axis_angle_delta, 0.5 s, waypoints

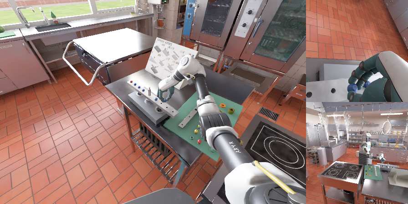R 554 -248 142, -1 0 -100, 17 98 0, 9, tips 15 35 124, 25 59 125, 7 58 125, -10 42 56, -22 41 51. Base. Head -17 44. Camera 73 -28 622, 69 -21 -69, -29 -96 0

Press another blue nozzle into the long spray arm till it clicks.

position: 1.3 1.2 -1.2; rotation: 0.39 -0.72 -0.58 0.8; gripper: 0.0; thumb: 0.2 2.1 -0.8; index: -0.3 -1.2 -0.5; middle: -0.1 -1.1 -0.5; ring: 0.0 0.0 0.0; little: 0.0 0.0 0.0
base: 0.0 0.0 0.0
head: 0.1 0.0
